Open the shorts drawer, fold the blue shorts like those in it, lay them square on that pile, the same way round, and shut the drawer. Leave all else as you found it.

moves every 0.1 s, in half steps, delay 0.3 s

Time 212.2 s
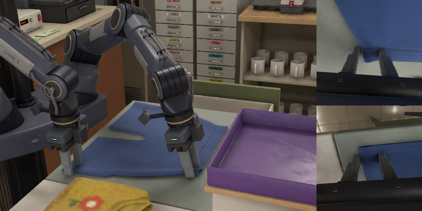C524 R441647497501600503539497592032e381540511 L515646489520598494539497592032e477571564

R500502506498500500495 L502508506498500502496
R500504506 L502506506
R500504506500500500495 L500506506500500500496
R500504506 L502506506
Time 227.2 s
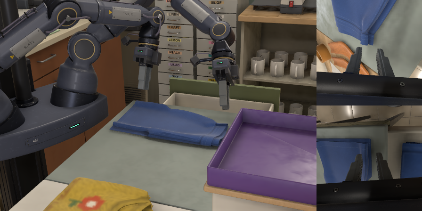C524 R482635598484591462536541584025e428562578 L543635555495575434529564571027e499558648

R477474468510508494508 L498492494506518494500
R473466460512510492500 L496492492508524492500
R471462455514512490505 L496492490508528492500
R469464451516514490500e459448427 L498490488508530490500
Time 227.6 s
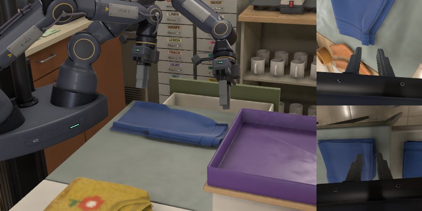C524 R481632595486593466539537585025e425557573 L543634555492576435535563570030e500558646

R467470447516514490503e457456427 L496490488508530490504
R467476443514512492500 L496492486510530490500
R467484443510510494500 L496494488510530490500
R467488441508508496500 L496494488508532490500
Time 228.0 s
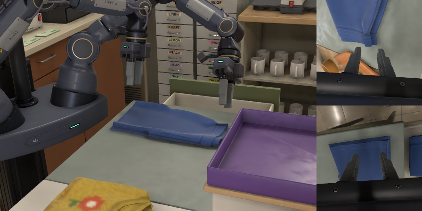C524 R474625584491597478549524584041e414543556 L543632552484581443555555563034e503560640

R465492439506508496504 L494494488508532490504
R465492437504508498500 L494494486510532488500
R465492437504506498500 L492496486510530490500
R465494435504506498500 L492498486510530490500
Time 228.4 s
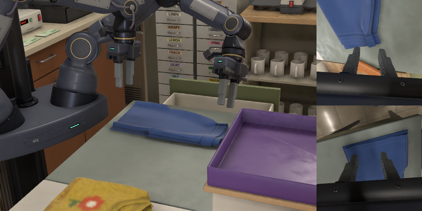C524 R467622572494599486556515581045e404536545 L543632550478585453572547552038e505563634

R465494437504508498504 L494498486510532490504
R467494437504508498500 L494500486508532490500e509516466
R467494435504506498500 L492500488508530490500e507514468
R467494435502506498500 L492502488510530488500e503510466
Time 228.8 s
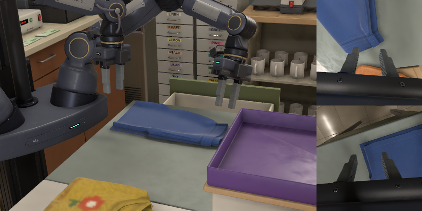C524 R461621560495599489560512579045e396533538 L542631547476590463584539539038e506564628

R465494435502506498504 L492502484510532488500
R467496433504506498500 L492504484508532490500
R467496433504508498500 L492504486508530490504
R465496431504508498500 L490504484510530488500
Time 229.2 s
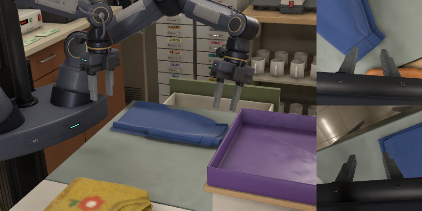C524 R454620546496600492564509576049e387531532 L541632544476594474593530520042e507566621

R465496431504506498503 L490504482510532488505
R467498429504506498500 L490506484510532490500
R467498429502508498500 L492508484508530490500
R467498433502508498500 L492508484508528490500
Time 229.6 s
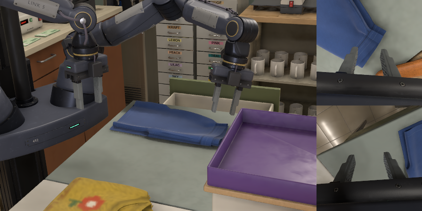C524 R447619530498600496568505573056e375529526 L539633540479597487598521497047e507568611

R469498437504506498503 L492508484508528490500
R473498442504504498500 L490508486508526492500
R477498450502504498500 L492508488506522492503
R483498462500504500500 L494506492504516494500
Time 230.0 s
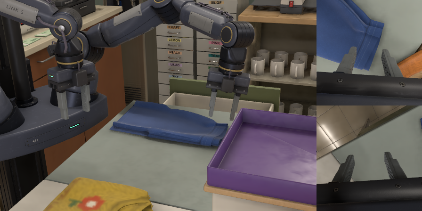C524 R441619517499600498572502570056e369529524 L538635537484599496597515479047e506569606

R488498472500504500500 L494504494504512496500
R492500484
hold
L498498500
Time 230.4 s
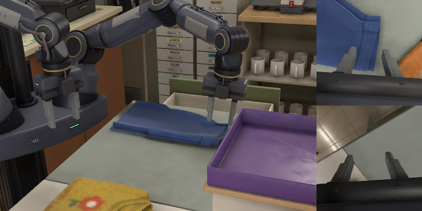C524 R436619506500600500574500567059e365530522 L536637534489599503592511464050e505570601

hold
hold
hold
L498504502500500500503
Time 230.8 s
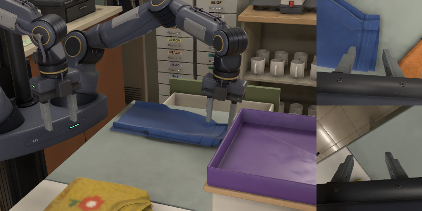C524 R435619504500600500575500567059e365530522 L536637534490599504592511462050e504570600

L498512502
L496518504
L496520504
L496522504498502498500
L498522504
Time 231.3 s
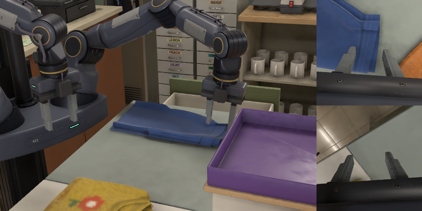C524 R435619504500600500575500567059e365530522 L536639534490599505592511462053e504570600

L498518504
L496514502
L496508502
hold
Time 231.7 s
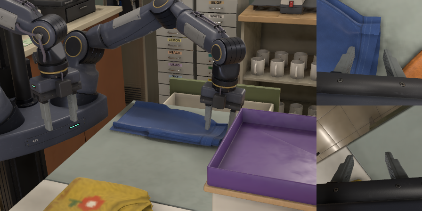C524 R435619504500600500575500567059e365530522 L536644535491599504591510461053e505571601

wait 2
L498500500
L498504500
L498506502
L498508502
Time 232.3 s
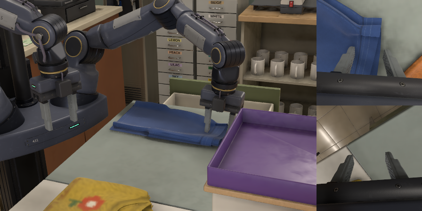C524 R435619504500600500575500567059e365530522 L536646535491599504591510461053e506572601

L498508502
L496510502
hold
hold
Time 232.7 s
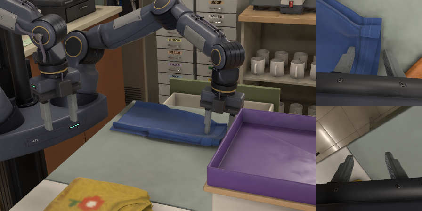C524 R435619504500600500575500567059e365530522 L536647535491600504591510461053e506572601

hold
L496510502500500498500
L496510502498500494500
L498508502
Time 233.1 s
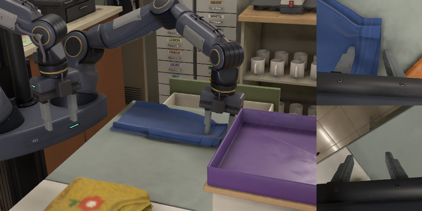C524 R435619504500600500575500567059e365530522 L536647535492600503591509461053e506572601

L498506502
hold
L496506502500500500496
hold
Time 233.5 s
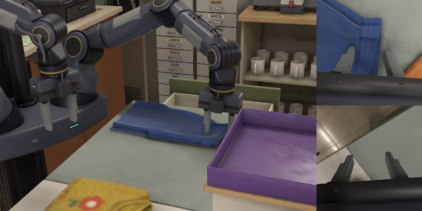C524 R435619504500600500575500567059e365530522 L536647535494600502592506461053e506571602

L494508502500500498492
L492506504
L494506504500500498494
hold
L496508502500500500495
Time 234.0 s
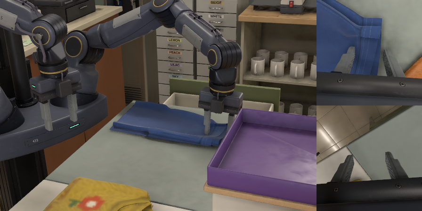C524 R435619504500600500575500567059e365530522 L535647535494600503592507461047e505570602

hold
L496506502500500498495
L494506504
L494508504498500498496
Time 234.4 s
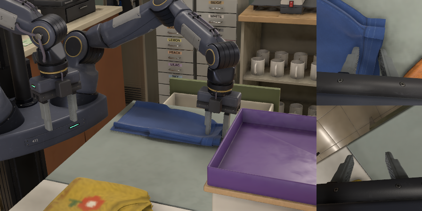C524 R435619504500600500575500567059e365530522 L534647535494600503592507461037e505570603

hold
L494506504500500500494
hold
L494506504500500500495
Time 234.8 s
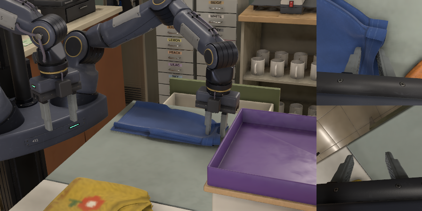C524 R435619504500600500575500567059e365530522 L533647536494600502592506461030e505569604

hold
L494508502500500498495
L494506504
L494508504500500500493
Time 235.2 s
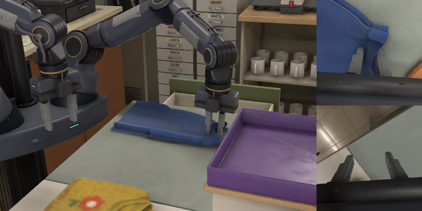C524 R435619504500600500575500567059e365530522 L533646536494600502592506461021e505569604

L494508504
L494508502500500500493
L492506502500502500493
L492508502500502500495
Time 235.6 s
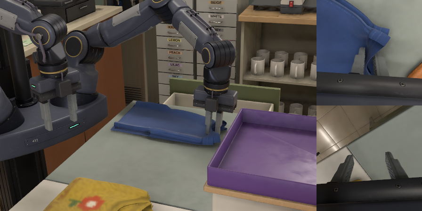C524 R435619504500600500575500567059e365530522 L532646536494600502592506461014e505568605

L494508502502500500495
hold
L496506500
hold
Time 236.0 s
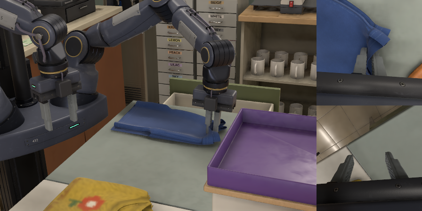C524 R435619504500600500575500567059e365530522 L531646537495600502592506461009e505567605

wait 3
L496492500
L494486500498502500500
L490476502
L490466504
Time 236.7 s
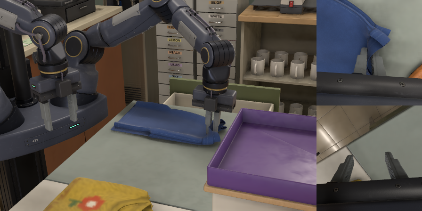C524 R435619504500600500575500567059e365530522 L531646537494600503592506461008e505567605

L488458504
L486458504
L484460506
L484460508
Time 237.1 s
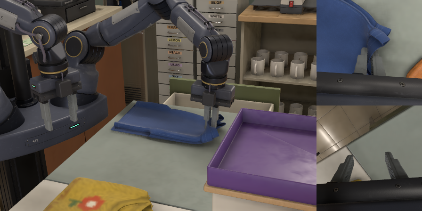C524 R435619504500600500575500567059e365530522 L530641537494600502592506460007e504565606

L480462508500500498500
L480464508498500494500
L480470508498500494500
L484478508498500496500
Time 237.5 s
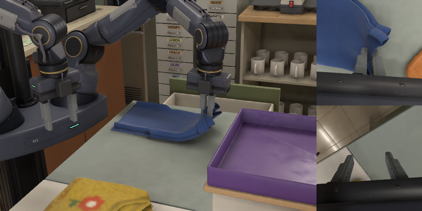C524 R435619504500600500575500567059e365530522 L527632538495600502592506460007e500558609

L490488504
L496494502500500498500
hold
hold
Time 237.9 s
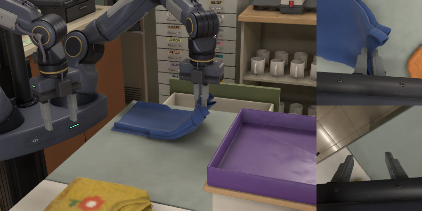C524 R435619504500600500575500567059e365530522 L524627540498600500592502460007e498554612

hold
hold
L500498502
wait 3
L494486502498500498500
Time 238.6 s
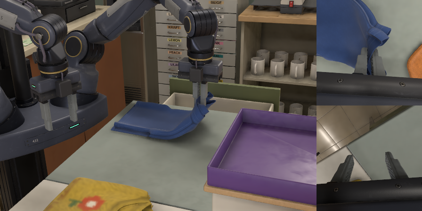C524 R435619504500600500575500567059e365530522 L524627540499600501592501460007e498554612

L490474504498500494500
L482468508496500492500
L476468510496500492500
L468468513496500490500
L462468515496500488500e475470528
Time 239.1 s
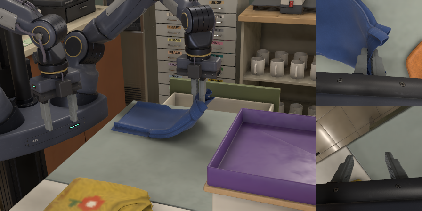C524 R435619504500600500575500567059e365530522 L523623541501600500592499461007e496552613

L458468517496500488500
L458470519494500488500
L456472519494500488500
L454474519496500488500
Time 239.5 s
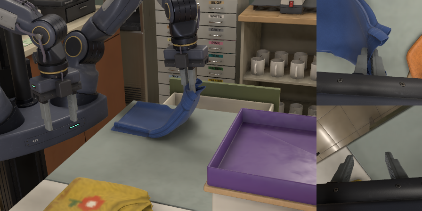C524 R435619504500600500575500567059e365530522 L515616544510599496591489461007e490544621

L452478517496500488500
L452484519494500488500
L452488521494500488500
L450490521496500488500
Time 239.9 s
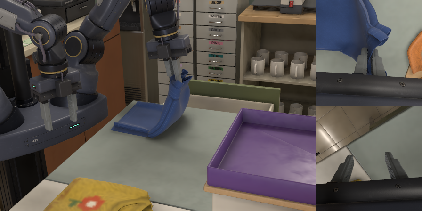C524 R435619504500600500575500567059e365530522 L505611548519598492590479462007e481536628

L450492519496500488500
L450496519496500488500
L450500521494500488500
L450504521494500488500
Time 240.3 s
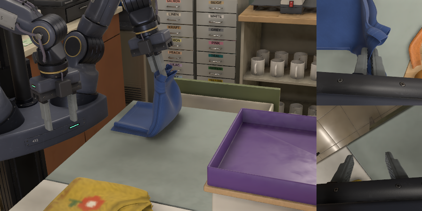C524 R435619504500600500575500567059e365530522 L497609551527596488588471463007e474532632

L450508521496500488500
L452512519496500488500
L454516519494500486500
L456518519496500488500
